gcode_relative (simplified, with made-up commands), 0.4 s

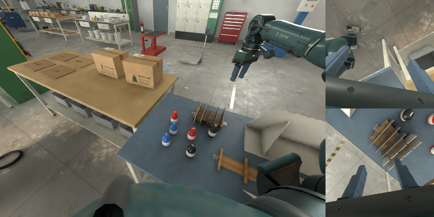R 508 -525 301, -1 0 -100, -20 98 0, 51. L 330 348 322, 1 0 -100, 100 0 1, 110. Base. Head -17 43. Camera 109 -24 586, 70 -22 -68, -30 -96 0

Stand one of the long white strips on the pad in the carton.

T1 G91 G1 X12.6 Y43.8 Z-46.0 A-0.2 B0.1 C32.9 S19.7
